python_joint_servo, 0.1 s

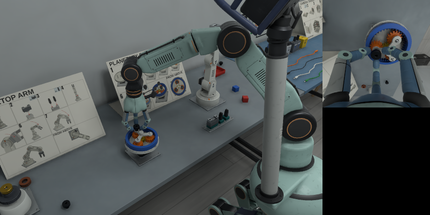R joints -47 28 80 -9 64 -100, 376 409 908, 0 1 -100, -87 49 1, 31, tips 0 -24 146, 20 12 146, -20 11 147. Torso joints 147. Base. Camera -352 829 1586, 65 -49 -58, -61 -79 -1
arm.servo_j([-0.828, 0.489, 1.389, -0.153, 1.123, -1.745])
arm.gripper.move(0.031)
arm.move_thumb(0.000, -0.024, 0.146)
arm.move_index(0.020, 0.012, 0.146)
arm.move_middle(-0.020, 0.011, 0.147)
torso.move(0.147)
base.move(0.000, 0.000, 0.000)

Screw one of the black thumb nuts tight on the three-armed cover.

arm.gripper.move(0.026)
arm.move_thumb(0.000, -0.020, 0.146)
arm.move_index(0.016, 0.010, 0.146)
arm.move_middle(-0.016, 0.009, 0.147)
